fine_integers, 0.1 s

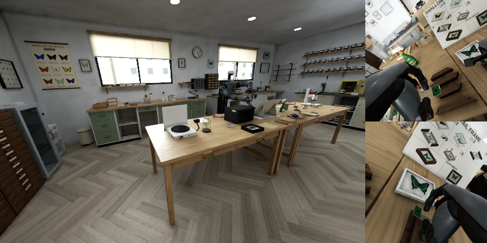R 608 33 790, 0 0 -100, 96 -30 0, 7, tips 17 29 108, 25 61 109, 6 44 68, -13 41 61. L 496 249 957, 0 0 -100, -98 -20 0, 7, tips 17 -29 107, 25 -61 110, 6 -44 68, -13 -41 61. Base. Camera 2182 -1974 1309, -88 36 -30, 39 92 -4
60817,3261,78993,25261,18607,5,719,1682,2876,10755,2523,6098,10865,560,4393,6818,-1333,4129,6069,49566,24918,95693,-24257,19876,9,692,1712,-2914,10720,2523,-6124,10957,560,-4388,6814,-1330,-4098,6062,0,0,0

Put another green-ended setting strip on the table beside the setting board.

60132,2172,83175,25179,18717,2,493,1785,2972,10657,2528,5845,10742,560,4395,6966,-1337,4135,6105,49599,24916,95677,-24255,19876,14,321,1733,-3111,10622,2523,-5924,10857,560,-4391,6816,-1339,-4074,6150,-2,0,1
